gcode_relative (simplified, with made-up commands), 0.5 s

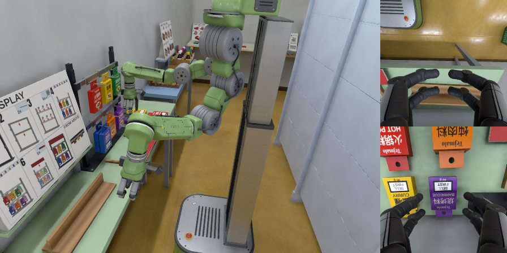R 573 -217 71, 0 0 -100, -2 100 0, 79, tips 18 -48 146, 18 47 147, -18 47 147, -18 -48 147. L 322 482 112, 17 0 -99, 0 100 0, 15, tips 18 15 130, 18 -15 131, -18 -15 131, -18 16 131. Base. Camera 75 1075 698, 9 -88 -47, -99 -14 6

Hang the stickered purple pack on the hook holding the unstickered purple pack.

T1 G91 G1 X1.0 Y-0.3 Z-46.7 A0.0 B0.2 C0.0 S78.9
T2 G91 G1 X0.0 Y0.0 Z0.0 A0.0 B0.0 C0.0 S14.2
